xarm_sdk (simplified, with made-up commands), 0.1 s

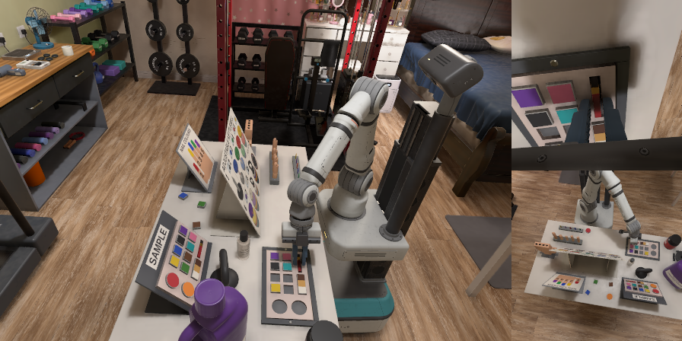R 347 380 825, -3 31 -95, -100 8 6, 15. Camera 553 981 1607, -7 -80 -59, -100 5 5
arm.set_servo_cartesian([347.3, 379.7, 825.3, 176.4, 17.7, -95.6])
arm.set_gripper_position(113)

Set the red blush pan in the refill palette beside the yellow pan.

arm.set_servo_cartesian([346.3, 377.8, 829.1, 176.3, 17.6, -95.6])
arm.set_gripper_position(175)
